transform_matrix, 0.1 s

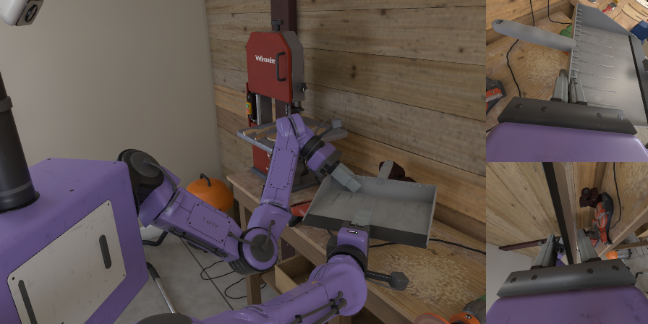R 506 381 273, 17 99 0, -1 0 -100, 41. L 478 565 278, 79 -19 -59, -17 -98 8, 7. Camera 518 -371 714, -31 88 -37, 95 30 -7
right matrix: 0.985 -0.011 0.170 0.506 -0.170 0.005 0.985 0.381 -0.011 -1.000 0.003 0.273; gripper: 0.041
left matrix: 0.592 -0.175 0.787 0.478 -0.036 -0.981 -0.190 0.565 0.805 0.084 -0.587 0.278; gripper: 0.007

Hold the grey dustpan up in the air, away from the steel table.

right matrix: 0.986 -0.010 0.168 0.506 -0.168 0.005 0.986 0.380 -0.011 -1.000 0.003 0.273; gripper: 0.001
left matrix: 0.588 -0.175 0.790 0.478 -0.031 -0.981 -0.194 0.565 0.808 0.089 -0.582 0.279; gripper: 0.000
